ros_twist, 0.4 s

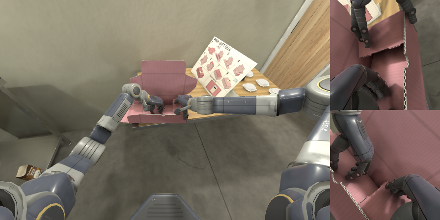R 568 -87 841, 17 6 -98, 91 36 18, 96, tips 15 -9 123, 21 105 124, 4 106 126, -13 107 122, -28 103 103. L 592 47 789, 0 0 -100, -48 88 0, 26, tips 15 -26 124, 21 -66 125, 4 -67 125, -12 -67 122, -27 -69 109. Base. Head 0 49. Camera 109 0 1366, 66 0 -75, 0 -100 0

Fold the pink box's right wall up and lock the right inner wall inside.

right_twist: {linear: {x: 0.001, y: 0.000, z: -0.001}, angular: {x: 0.00, y: 0.00, z: 0.00}}
right_gripper: {position: 0.096}
right_thumb: {thumb_x: 0.000, thumb_y: 0.000, thumb_z: 0.000}
right_index: {index_x: 0.000, index_y: 0.000, index_z: 0.000}
right_middle: {middle_x: 0.000, middle_y: 0.000, middle_z: 0.000}
right_ring: {ring_x: 0.004, ring_y: 0.000, ring_z: 0.000}
right_little: {little_x: 0.000, little_y: 0.000, little_z: 0.000}
left_twist: {linear: {x: 0.000, y: 0.000, z: 0.000}, angular: {x: 0.00, y: 0.00, z: 0.00}}
left_gripper: {position: 0.004}
left_thumb: {thumb_x: 0.003, thumb_y: -0.041, thumb_z: -0.013}
left_index: {index_x: 0.000, index_y: 0.021, index_z: -0.005}
left_middle: {middle_x: 0.000, middle_y: 0.011, middle_z: -0.003}
left_ring: {ring_x: 0.000, ring_y: 0.000, ring_z: 0.000}
left_little: {little_x: 0.000, little_y: 0.000, little_z: 0.000}
cmd_vel: {linear: {x: 0.000, y: 0.000}, angular: {z: 0.000}}
head: {pan: 0.00, tilt: 0.00}
